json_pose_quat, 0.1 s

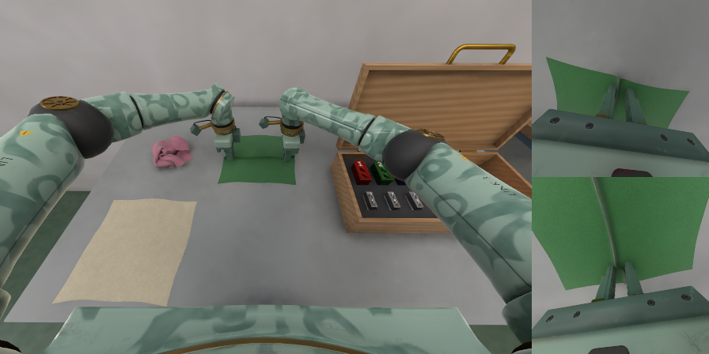R 593 -76 13, 1 0 -100, 100 1 1, 18. L 598 128 13, 0 0 -100, 100 -1 0, 18. Base. Head 0 54. Camera 158 0 491, 58 0 -81, 0 -100 0
{"right": {"position": [0.593, -0.076, 0.013], "rotation": [0.002, 0.704, 0.711, 0.003], "gripper": 0.018}, "left": {"position": [0.598, 0.128, 0.013], "rotation": [0.001, 0.709, 0.705, 0.001], "gripper": 0.018}, "base": [0.000, 0.000, 0.000], "head": [0.001, 0.950]}

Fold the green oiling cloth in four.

{"right": {"position": [0.594, -0.076, 0.010], "rotation": [0.004, 0.704, 0.710, 0.004]}, "left": {"position": [0.597, 0.129, 0.008], "rotation": [0.000, 0.710, 0.705, 0.000], "gripper": 0.017}, "head": [0.000, 0.950]}
